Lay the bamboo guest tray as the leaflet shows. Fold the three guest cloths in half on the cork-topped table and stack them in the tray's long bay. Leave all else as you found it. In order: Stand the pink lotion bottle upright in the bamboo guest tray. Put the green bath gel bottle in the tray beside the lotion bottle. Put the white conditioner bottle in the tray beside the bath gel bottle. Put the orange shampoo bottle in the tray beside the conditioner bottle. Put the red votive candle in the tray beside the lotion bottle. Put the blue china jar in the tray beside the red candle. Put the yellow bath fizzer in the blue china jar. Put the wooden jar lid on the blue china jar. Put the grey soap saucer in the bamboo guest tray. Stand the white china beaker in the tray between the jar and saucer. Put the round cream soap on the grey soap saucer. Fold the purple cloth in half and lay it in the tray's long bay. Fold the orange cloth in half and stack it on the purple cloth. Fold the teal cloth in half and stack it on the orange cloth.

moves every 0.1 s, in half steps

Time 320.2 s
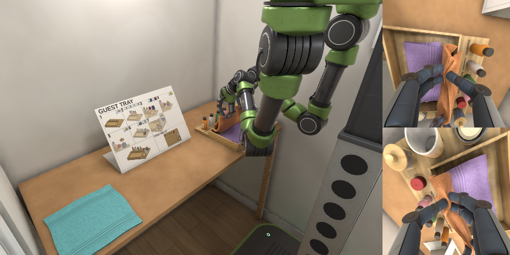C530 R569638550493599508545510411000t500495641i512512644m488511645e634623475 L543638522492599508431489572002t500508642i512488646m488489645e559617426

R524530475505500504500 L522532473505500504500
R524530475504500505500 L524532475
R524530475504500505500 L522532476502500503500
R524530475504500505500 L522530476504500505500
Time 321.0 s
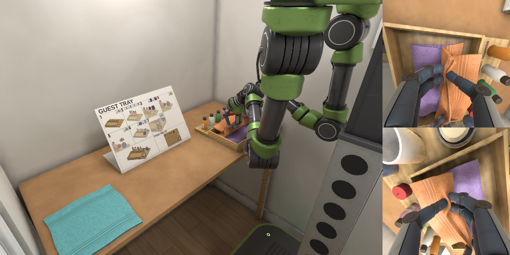C530 R576648543489599512544516412000t500495641i512512644m488511645e647622462 L550648514488598513432482571002t500508642i512488646m488489645e561621413

R522530473504500505500 L522530476505500504500
R522530476504500505500 L522532476
R522530476505500504500 L522530476504500505500
R520530477 L519530476502500503500
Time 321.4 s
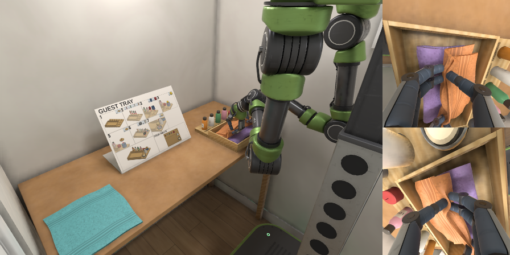C530 R579653539487598514544519412000t500494641i512511644m488511645e653621456 L553653511486598514432480570002t500508642i512488646m488489645e561622408

R519526478504500502500 L519526478502500503500
R517522482502500503500 L514522482504500502500
R512516486 L512516486
R508510491 L508510491
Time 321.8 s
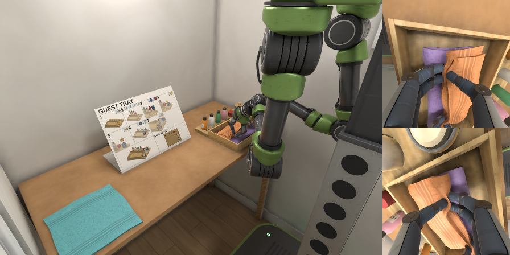C530 R582657536485598516544521413000t500494641i512511644m488511645e658619451 L556657508485597516432478570002t500508642i512488646m488489645e561622404

hold
L502502496
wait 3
Rt500513493i500488495m500486494 Lt500485492i500515493m500514494
Rt500498500i500500499m500499498 Lt500500499i500502498m500501498
Rt500481504i500513502m500513501 Lt500517503i500488501m500487501
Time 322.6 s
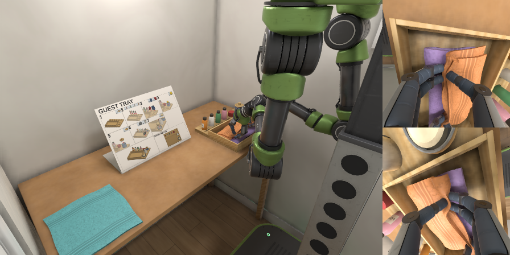C530 R582657536485598516544521413001t500494641i512512645m488511645e658619451 L556658508485597516432478570003t500509642i512488646m488489645e561622403

Rt500475504i500518502m500518501 Lt500522503i500483501m500482501
Rt500477504i500517502m500518502 Lt500522503i500483501m500482501
Rt500489501i500509501m500510501 Lt500511501i500491500m500490501
Lt500503500
